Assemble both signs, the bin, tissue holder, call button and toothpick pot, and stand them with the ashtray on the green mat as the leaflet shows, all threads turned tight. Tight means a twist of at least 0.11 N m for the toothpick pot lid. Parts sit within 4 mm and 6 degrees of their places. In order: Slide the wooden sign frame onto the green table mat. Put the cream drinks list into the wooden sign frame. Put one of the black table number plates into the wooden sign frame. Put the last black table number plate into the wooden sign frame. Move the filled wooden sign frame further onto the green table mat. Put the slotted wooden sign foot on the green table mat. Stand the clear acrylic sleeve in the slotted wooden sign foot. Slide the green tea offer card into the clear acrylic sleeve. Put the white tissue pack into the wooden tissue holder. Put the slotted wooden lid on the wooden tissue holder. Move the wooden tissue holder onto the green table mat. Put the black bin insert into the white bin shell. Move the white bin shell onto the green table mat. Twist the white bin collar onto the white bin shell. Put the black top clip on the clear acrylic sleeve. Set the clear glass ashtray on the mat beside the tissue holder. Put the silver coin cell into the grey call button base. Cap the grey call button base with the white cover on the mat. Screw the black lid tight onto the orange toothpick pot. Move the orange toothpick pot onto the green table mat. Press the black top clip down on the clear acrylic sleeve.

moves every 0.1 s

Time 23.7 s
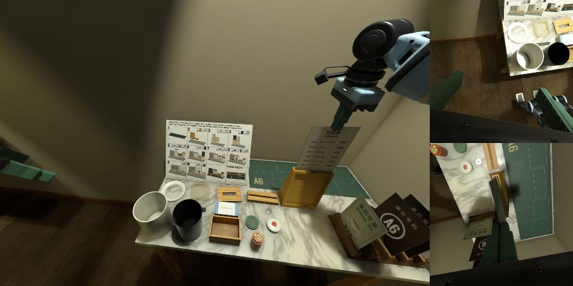C538 R589562346507600500511499599000e612528276 L403561306519591538590500456110e353550231

R498502503
R499504502499500501500
R502507501
R506514500500500503500
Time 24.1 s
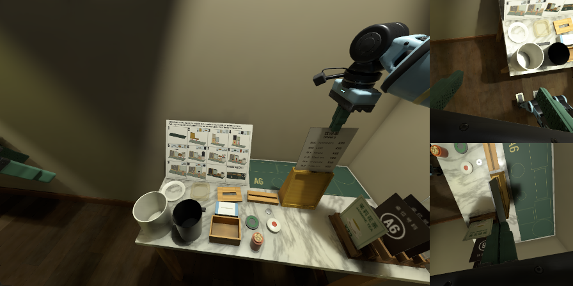C538 R589564347506600499511501599000e611529277 L403561306519591538590500456110e353550231

R509523499501500505500
R507531499501500504500e513514493
R503537499
R500542500
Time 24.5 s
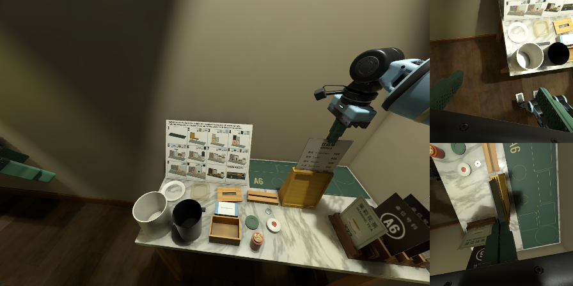C538 R591577346501600499511500599000e616535275 L403561305519591538590500456110e353550231

R500547500
R500549500
R501547500e502519500
R500541500e501515500
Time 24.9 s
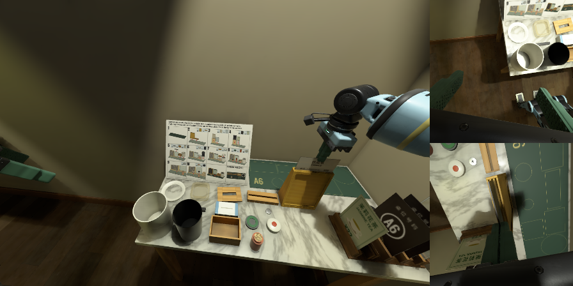C538 R591597346501600499511501599000e617545274 L403561306519591538590500456110e353550231

R500533500e500513500
R500524500e500510500
R500514500
R500508500
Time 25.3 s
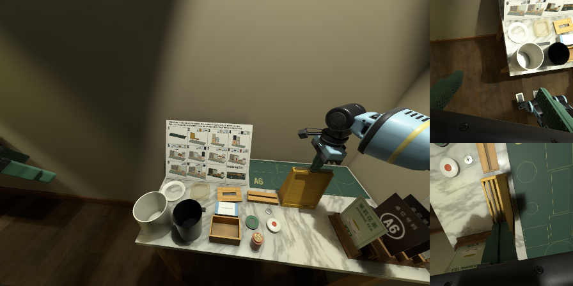C538 R591609346501600499511501599000e618549274 L403562306519591538590500456110e353551231

hold
hold
R500500500500500500514
R500500500500500500513
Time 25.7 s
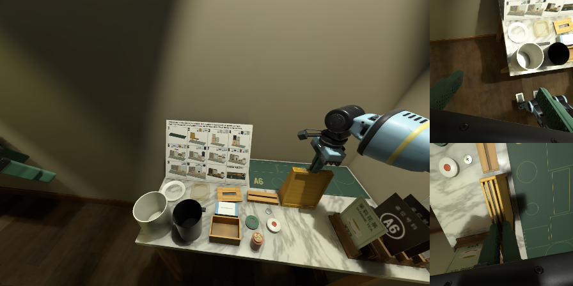C538 R591609346501600500511500599013e618550274 L403561306519591538590500456110e353551231

hold
hold
R501499499500499500500
R507494495500495500500
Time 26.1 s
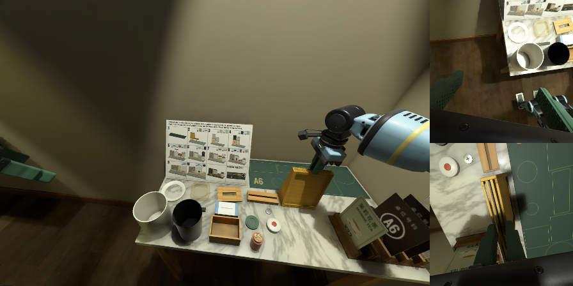C538 R592609346501600499510500600014e618550274 L403561306519591538590500456110e353550231

R515489489500489500511
R528489479500479500500
R539492472500470500500
R544495469500465499500
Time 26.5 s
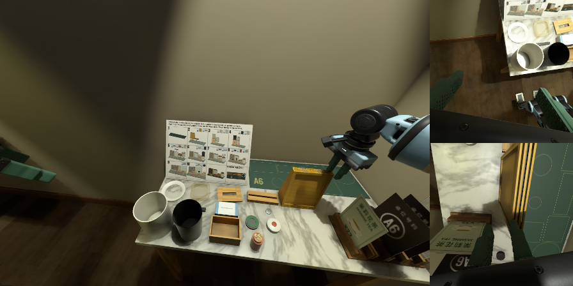C538 R605605336501600500475500597025e626548265 L403561306519591538590500456110e353551231

R543497469500462499500
R542498469500461500500e522496465
R541499469500461500500
R542499469500461499500
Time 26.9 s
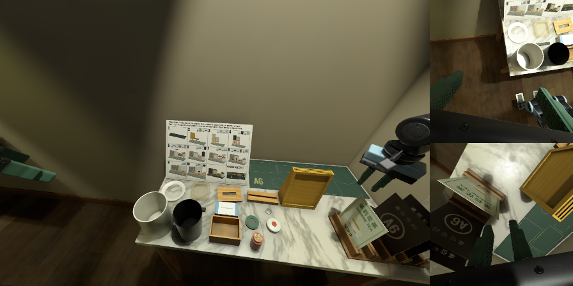C538 R623604323501600501426500568025e637547249 L403562306519591538590500456110e353551231

R543501469500461499500
R543501469500462500500
R542502470500466500500
R533506476500474499500
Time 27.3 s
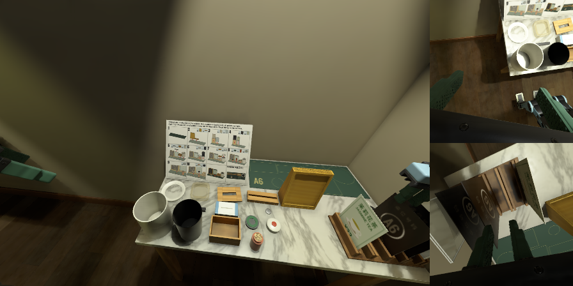C538 R641604310500600501402500522025e642548234 L403562306519591538590500456110e353551231

R522510483499483499500
R511508492499491500500
hold
hold
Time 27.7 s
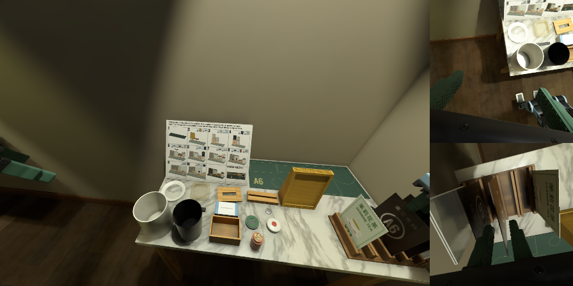C538 R645607307500600500401500510025e643549230 L403562306519591538590500456110e353551231

hold
hold
R501505500
R503511499499500500500
R502513499
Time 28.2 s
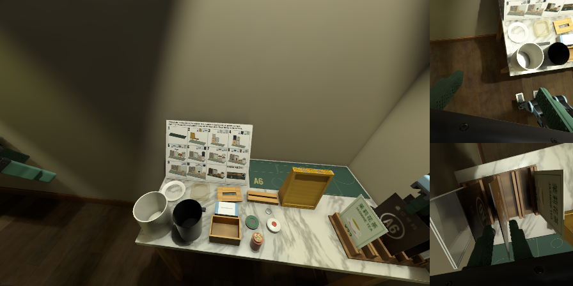C538 R646610307500600499401500511025e643549230 L403562306519591538590500456110e353551231

R501510500
R500505500
R500502500
hold
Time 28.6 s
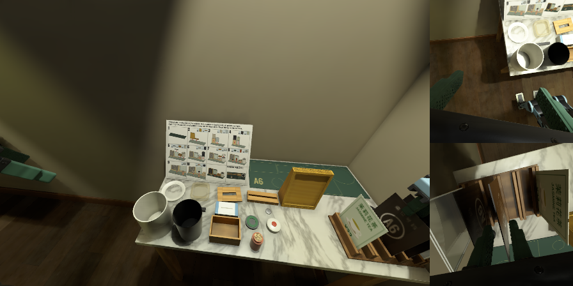C538 R646612307500600499401500511025e643550231 L403562306519591538590500456110e353551231

R500500500500500500476
hold
hold
hold
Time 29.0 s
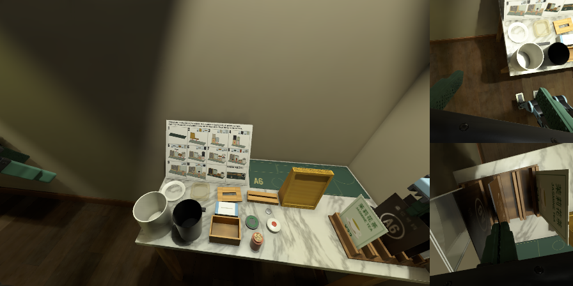C538 R646612307500600499401500510001e643550231 L403562306519591538590500456110e353551231

hold
hold
R500487500
R500473500500501500500
R500458500500505500500
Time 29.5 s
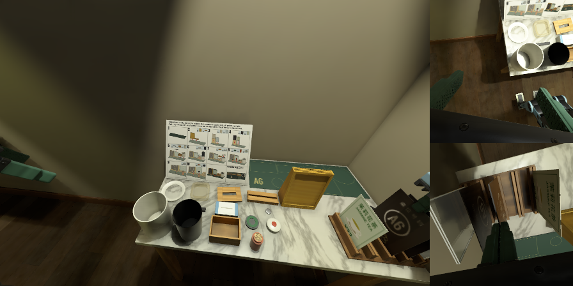C538 R646605307500600499401500512001e643549230 L403562306519591538590500456110e353551231

R500449500500509500500e500486501
R500443501501516499500
R498443502502521499500
R492444505502525500500
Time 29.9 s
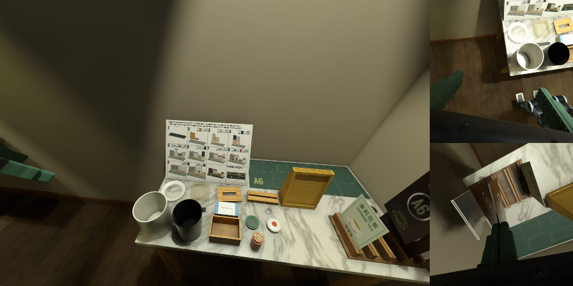C538 R645580307501600502407501537001e643543231 L403561305519591538590500456110e353550231

R485448510502527500500
R474457517502529500500
R464467523502530500500
R456479527503530500500e488486529
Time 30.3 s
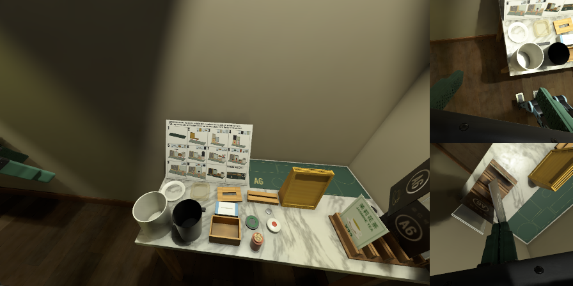C538 R633563315503600504431499573001e640537240 L403561305519591538590500456110e353550231

R453487529503531501500e486487530
R451491529503531501500e484490531
R451493530503530501500e482492531
R451492530504529502500e479491533
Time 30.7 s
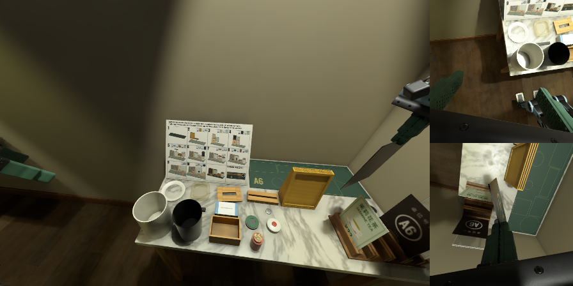C538 R612559328505600508469494595001e633533254 L403561305519591538590500456110e353550231

R452493530504528502500e477490531
R452495529503525502500
R455498527503522502500
R466505521502517501500
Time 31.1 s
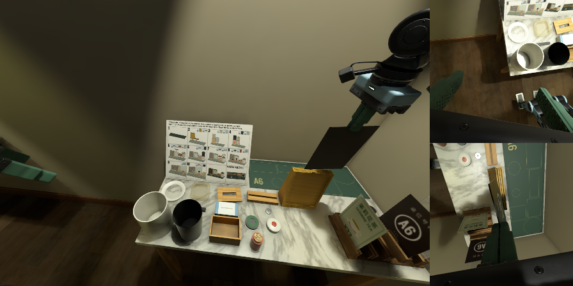C538 R592558340506599510505489599001e622530267 L403562306519591538590500456110e353551231

R479509513502511501500
R491508506
R498503501
R500500500500500500500
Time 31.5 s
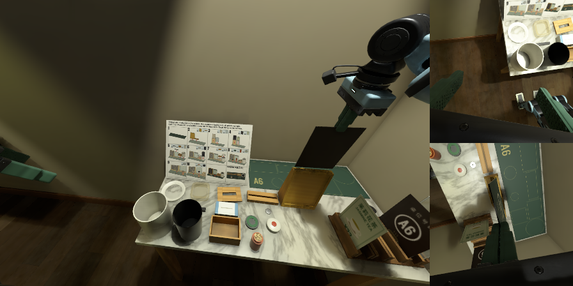C538 R588561342506599511511488599001e618530271 L403562306519591538590500456110e353551231

hold
hold
R501502499
R503504498500499500500
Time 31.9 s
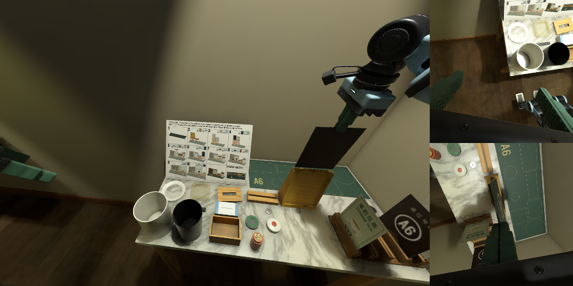C538 R589561342506599511511488599001e619531271 L403562306519591538590500456110e353551231

R502504499
R501503500
R500504501
R500505501
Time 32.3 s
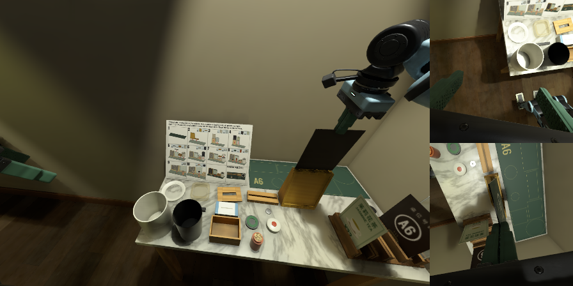C538 R589563342506599511510488599001e619531271 L403562306519591538590500456110e353551231

R500504500
hold
hold
hold
R496500501500500499500
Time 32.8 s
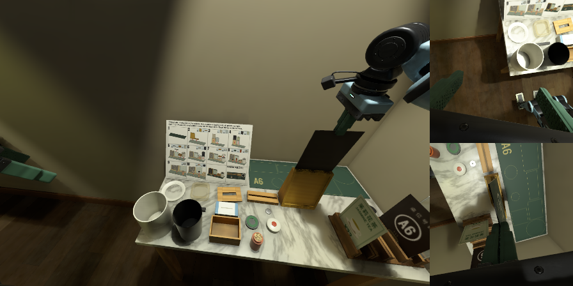C538 R589564342506599511510488599001e619532271 L403562306519591538590500456110e353551231

R494500502500500498500
R496502502
R501506501500500501500
R506515501500500504500
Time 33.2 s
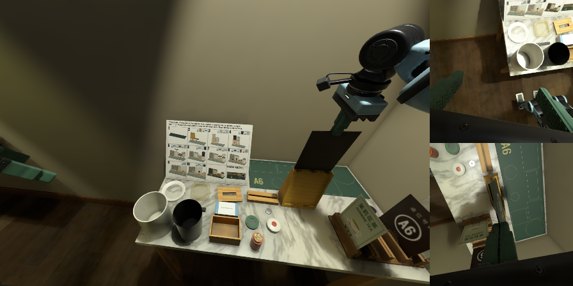C538 R588565343507599511510488599001e619532272 L403562306519591538590500456110e353551231

R509523502500499505500e509509493
R507531503
R503536504
R501542505
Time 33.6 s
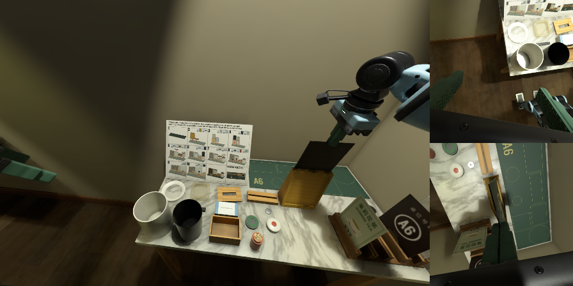C538 R590578344503599511510489599001e621538270 L403562306519591538590500456110e353551231

R500546505
R501548505
R501547506
R501540505e499514502
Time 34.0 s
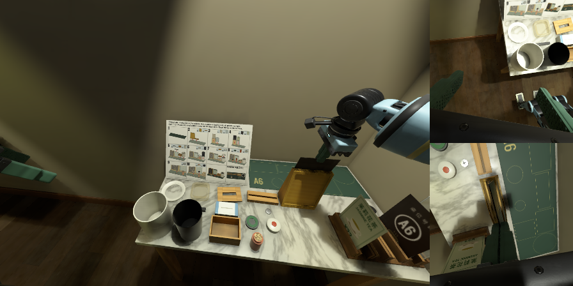C538 R591598346503599511510489599001e622547270 L403562306519591538590500456110e353551231

R500532504e498510502
R500522503
R500514502
R501508500
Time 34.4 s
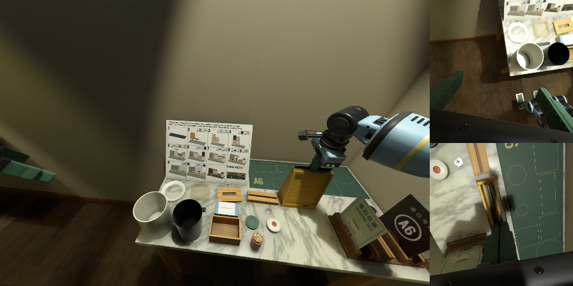C538 R591608348503599511510489599001e621551271 L403562306519591538590500456110e353551231

hold
R500500500
hold
R500500500500500500514
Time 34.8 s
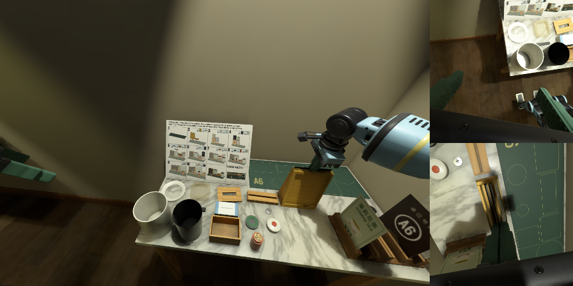C538 R591609348503599511510489599003e621551271 L403562306519591538590500456110e353551231

R500500500500500500513
hold
hold
R501500499500501500500
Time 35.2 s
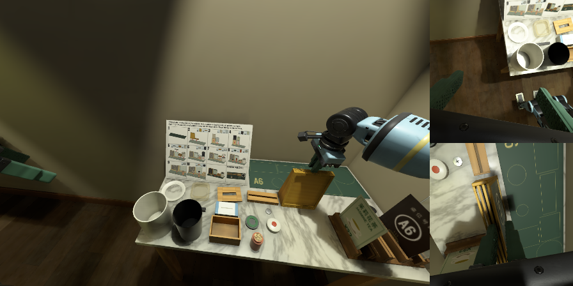C538 R591609348503599511510489599013e621551271 L403562306519591538590500456110e353551231

R507496495500504501500
R516491489500509501511
R528490481499516502500
R539492475498523503500
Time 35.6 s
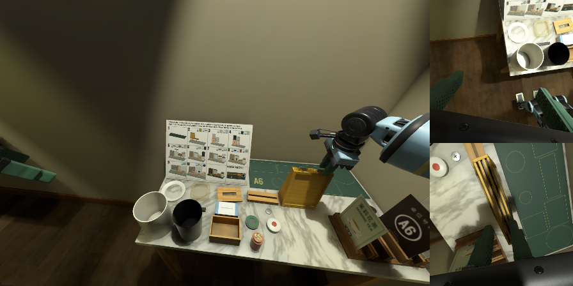C538 R600605342503599510528490595025e625550266 L403562306519591538590500456110e353551231

R545495472498529504500
R546497471498532504500e521496469
R546498471497533503500e518496470
R546498471497534503500e516497470
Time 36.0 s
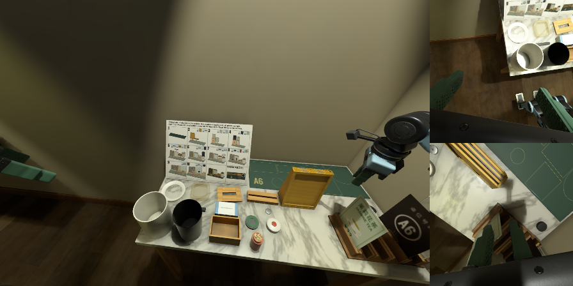C538 R619604329501600506569495572025e635549253 L403562306519591538590500456110e353551231

R546499471498535503500
R547499471498535503500
R546500471497534502500
R546501472497533502500
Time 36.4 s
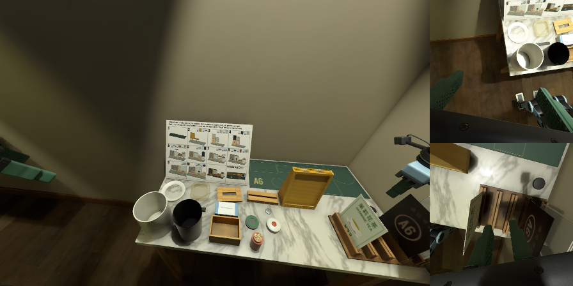C538 R639604317500600502596500528025e640549240 L403562306519591538590500456110e353551231

R546502472497531501500
R543503473498527501500
R534507479498520501500
R523510486499513500500
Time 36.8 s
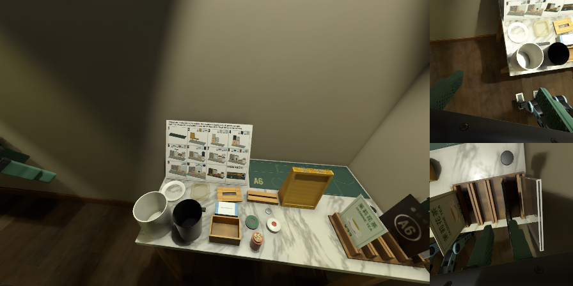C538 R656606307498600499600502492024e643549232 L403562306519591538590500456110e353551231

R511507493
R503502498
R500500500500500500500
hold
R500501501
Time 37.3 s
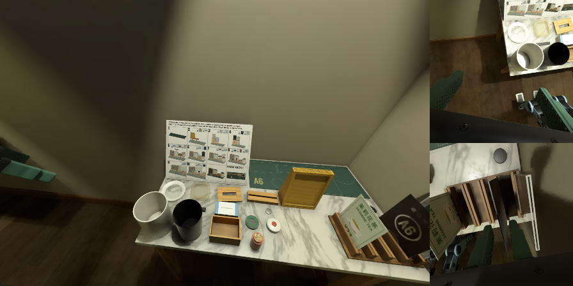C538 R658607306499600499599501489024e643550231 L403562306519591538590500456110e353551231

R499505501500500499500
R498510501500500498500
R498512500
R499511500
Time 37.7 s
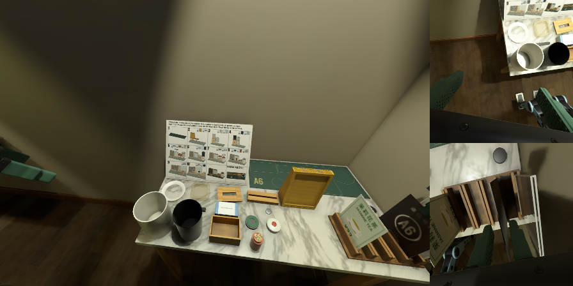C538 R657611306500600499599499489024e643551231 L403562306519591538590500456110e353551231

hold
hold
R500500500
R500500500499500500476
hold
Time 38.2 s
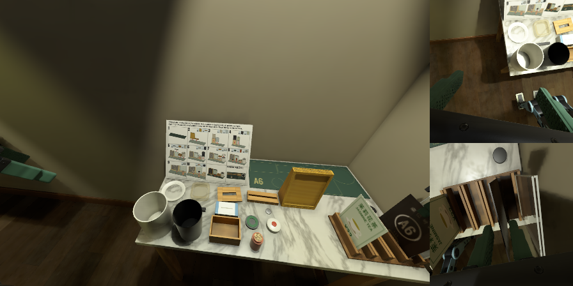C538 R657612306500600499599499489022e643551231 L403562306519591538590500456110e353551231

R500500500500500500500
hold
hold
hold
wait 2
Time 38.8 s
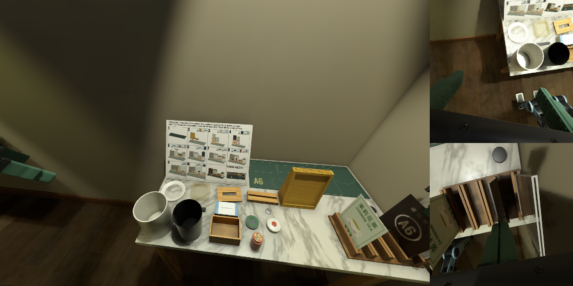C538 R657612306501600499599499489001e643551231 L403562306519591538590500456110e353551231

R500488500
R499475500
R499460501500497500500e500488500
R498450501500492500500e500485504
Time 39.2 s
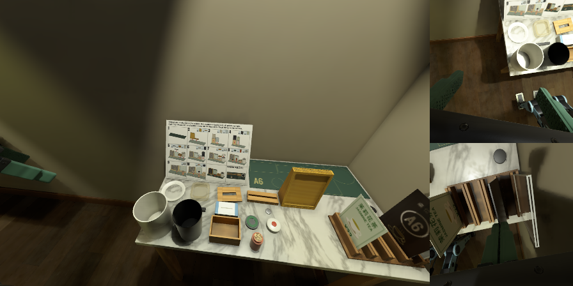C538 R657603306501600499600499491001e643548231 L403562306519591538590500456110e353551231

R494445504499486500500
R490447506498482500500
R483449512498478499500
R477454516498476499500
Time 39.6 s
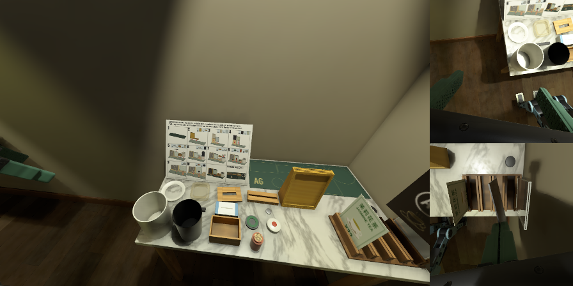C538 R653579309501600497599499516000e641542236 L403561305519591538590500456110e353550231

R469461520497475500500
R464467524497474500500
R460474527498473500500e484481531
R458480529498473501500e481475529
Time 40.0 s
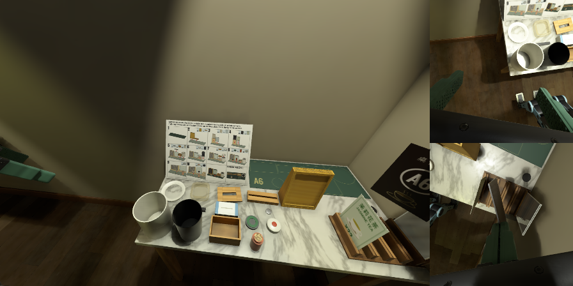C538 R638564319503600494585501553000e635535249 L403561305519591538590500456110e353550231

R456485529497473501500e478474528
R455489530497473501500e474474531
R455494531497473501500e472480530
R455493531498474501500e469484532
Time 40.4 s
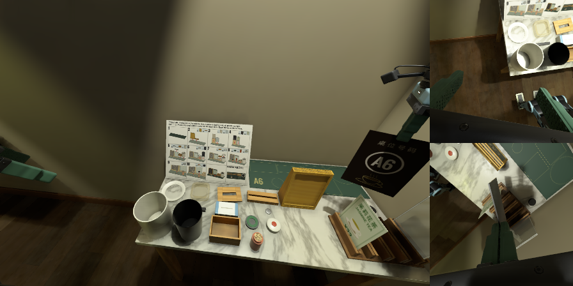C538 R619560332504600491557505582000e624525263 L403562306519591538590500456110e353551231

R455496530498475501500e467492533
R454494530498477502500e462492534
R455497530498479502500
R458500529498481501500
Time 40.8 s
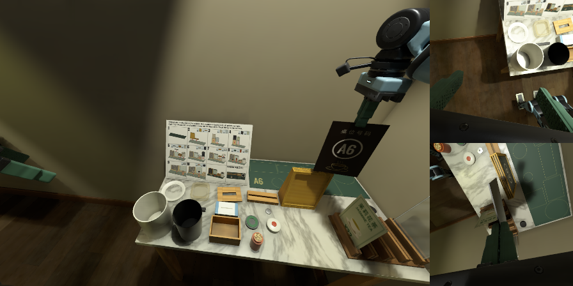C538 R599558345505599489526510596000e608522277 L403561306519591538590500456110e353550231

R469505521499486501500
R481508513500492501500
R493507506500497500500
R498503502500499500500
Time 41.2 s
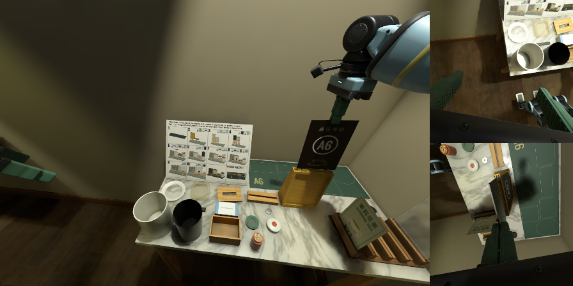C538 R589560351505599488511511599000e598523283 L403562306519591538590500456110e353550231

R500500500
hold
R500500499
R499501497
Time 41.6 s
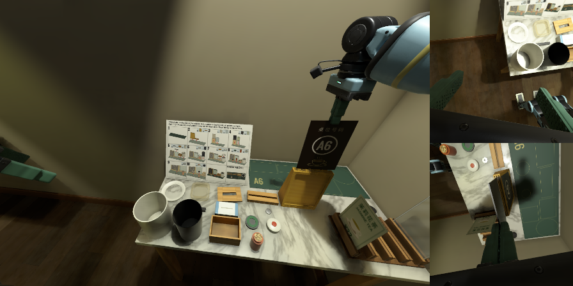C538 R589561351505599488511511599000e599523283 L403562306519591538590500456110e353551231

R498503496
R499503497
R500503499
R499504499
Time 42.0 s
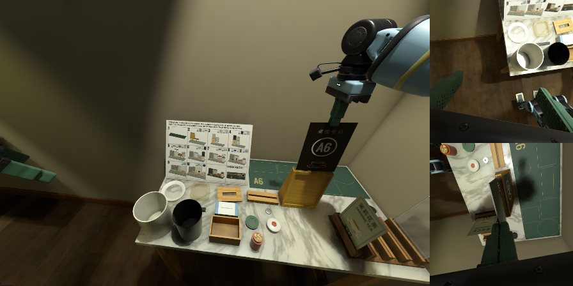C538 R589562350505599488511511599000e600524282 L403562306519591538590500456110e353551231

R499506499
hold
hold
hold
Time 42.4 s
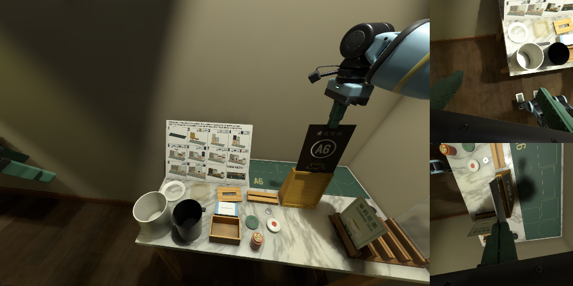C538 R589563350505599488511511599000e601525282 L403562306519591538590500456110e353551231

R499500502499500500500
R498501503498500501500
R499504502
R501507500500500501500
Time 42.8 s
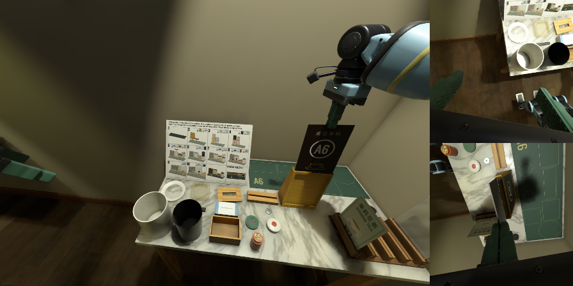C538 R588564350505599486511513599000e599525283 L403562306519591538590500456110e353551231

R506515498501501503500
R508523496501501505500
R506531496500500504500e517514493
R502536496500500502500e515514493
